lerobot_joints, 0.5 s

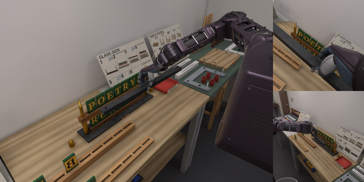R joints 95 62 -115 119 46 -48 82, 489 -183 253, 0 21 -98, 100 -2 0, 23, tips 15 19 104, 17 55 105, 2 53 105, -11 51 102, -23 50 92. Torso joints 857. Base. Camera 85 403 729, 50 -65 -58, -80 -61 -1
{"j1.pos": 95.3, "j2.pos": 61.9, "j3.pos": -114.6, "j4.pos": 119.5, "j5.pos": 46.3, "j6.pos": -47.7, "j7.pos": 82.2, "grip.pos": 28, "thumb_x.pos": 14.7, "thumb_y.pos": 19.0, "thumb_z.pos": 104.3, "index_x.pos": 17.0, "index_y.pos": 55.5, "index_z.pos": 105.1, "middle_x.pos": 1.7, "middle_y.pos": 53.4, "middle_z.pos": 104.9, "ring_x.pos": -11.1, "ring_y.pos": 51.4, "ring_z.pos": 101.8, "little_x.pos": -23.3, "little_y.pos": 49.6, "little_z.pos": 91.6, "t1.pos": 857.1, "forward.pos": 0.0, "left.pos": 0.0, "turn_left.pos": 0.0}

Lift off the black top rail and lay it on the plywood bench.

{"j1.pos": 94.8, "j2.pos": 62.0, "j3.pos": -114.1, "j4.pos": 119.4, "j5.pos": 46.3, "j6.pos": -47.8, "j7.pos": 81.9, "grip.pos": 10, "thumb_x.pos": 18.0, "thumb_y.pos": 68.1, "thumb_z.pos": 73.3, "index_x.pos": 16.5, "index_y.pos": 25.5, "index_z.pos": 90.1, "middle_x.pos": 4.4, "middle_y.pos": 38.8, "middle_z.pos": 97.3, "ring_x.pos": -9.5, "ring_y.pos": 44.1, "ring_z.pos": 99.6, "little_x.pos": -23.0, "little_y.pos": 48.9, "little_z.pos": 91.4, "t1.pos": 837.2, "forward.pos": 0.2, "left.pos": 0.0, "turn_left.pos": 0.0}
